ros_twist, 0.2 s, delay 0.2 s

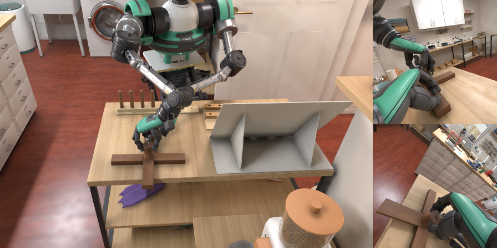R 594 -358 70, -1 0 -100, -51 -86 0, 23, tips 16 29 124, 24 66 125, 6 67 125, -10 43 56, -22 42 51. L 499 -323 38, 5 -62 -78, -76 49 -43, 5, tips 15 -37 124, 24 -57 125, 6 -57 125, -10 -40 66, -22 -39 59. Base. Camera 1338 -581 757, -71 35 -61, 42 91 3

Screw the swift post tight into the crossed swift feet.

right_twist: {linear: {x: 0.001, y: 0.006, z: -0.001}, angular: {x: 0.00, y: -0.01, z: 0.48}}
right_gripper: {position: 0.022}
right_thumb: {thumb_x: -0.005, thumb_y: -0.065, thumb_z: 0.015}
right_index: {index_x: 0.005, index_y: 0.040, index_z: 0.010}
right_middle: {middle_x: 0.000, middle_y: 0.040, middle_z: 0.011}
right_ring: {ring_x: 0.000, ring_y: 0.000, ring_z: 0.000}
right_little: {little_x: 0.000, little_y: 0.000, little_z: 0.000}
left_twist: {linear: {x: 0.000, y: 0.000, z: 0.000}, angular: {x: 0.00, y: 0.00, z: 0.00}}
left_gripper: {position: 0.021}
left_thumb: {thumb_x: 0.000, thumb_y: 0.000, thumb_z: 0.000}
left_index: {index_x: 0.000, index_y: 0.000, index_z: 0.000}
left_middle: {middle_x: 0.000, middle_y: 0.000, middle_z: 0.000}
left_ring: {ring_x: 0.000, ring_y: 0.000, ring_z: 0.000}
left_little: {little_x: 0.000, little_y: 0.000, little_z: 0.000}
cmd_vel: {linear: {x: 0.000, y: 0.000}, angular: {z: 0.00}}
